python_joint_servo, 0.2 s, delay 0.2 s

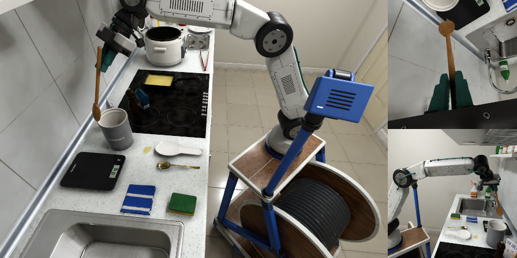R joints -46 25 61 33 63 -68, 680 591 411, 0 70 -71, -96 -21 -21, 11. Camera 39 746 744, 52 -45 -72, -64 -77 2
arm.servo_j([-0.807, 0.431, 1.058, 0.574, 1.104, -1.178])
arm.gripper.move(0.011)

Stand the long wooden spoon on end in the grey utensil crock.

arm.servo_j([-0.747, 0.407, 1.069, 0.573, 1.165, -1.134])
arm.gripper.move(0.000)
